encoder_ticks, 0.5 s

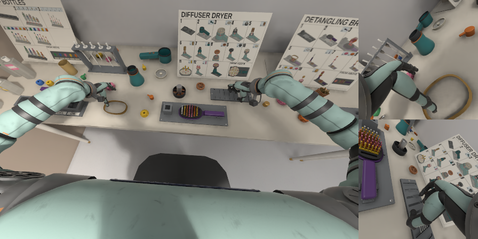R joints 34 63 -36 110 77 -62 25, 488 -238 65, 1 -1 -100, 80 60 0, 26, tips 13 13 91, 13 66 92, 5 37 62. L joints 12 72 -19 114 63 -64 56, 454 380 56, -2 0 -100, -100 2 2, 81, tips 13 10 103, 18 -89 104, 3 -89 105. Torso joints 239. Base. Camera 125 5 561, 41 3 -91, 7 -100 -1
2436,2763,1635,3299,2920,1338,2337,26,13,13,91,13,66,92,5,37,62,2182,2871,1834,3342,2766,1324,2688,81,13,10,103,18,-89,104,3,-89,105,239,0,0,2048

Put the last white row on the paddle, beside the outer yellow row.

2451,2797,1645,3185,3229,1335,1886,26,13,13,90,13,66,92,6,37,63,2182,2871,1834,3342,2766,1324,2688,81,13,10,103,18,-89,104,3,-89,105,239,0,0,2048
